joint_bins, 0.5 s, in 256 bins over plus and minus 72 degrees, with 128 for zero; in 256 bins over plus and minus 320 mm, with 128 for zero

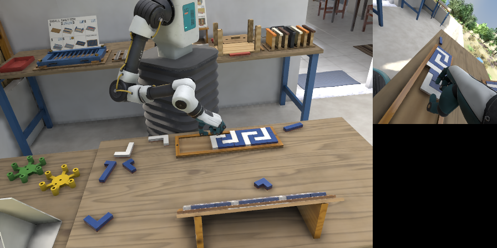R joints -18 28 127 45 -72 -25, 322 -232 867, -4 4 -100, 75 66 0, 16, tips 17 25 107, 17 69 107, 7 43 74, -10 40 66, -21 39 60. Torso joints 423. Base. Camera 885 -1054 1536, -55 65 -52, 79 61 -8

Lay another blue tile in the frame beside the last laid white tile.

128 128 128 128 128 128 43 128 128 128 128 128 128 128 128 128 128 128 128 128 128 128 128 132 147 106
